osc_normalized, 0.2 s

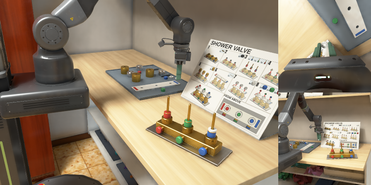R 590 -32 908, 0 0 -100, 49 87 1, 24. Base. Camera 53 -951 1258, 33 86 -38, 94 -34 2

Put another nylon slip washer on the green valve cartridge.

[-0.121, -0.259, 0.068, 0.003, -0.002, -0.136, 0.69, 0.000, 0.000, 0.000]
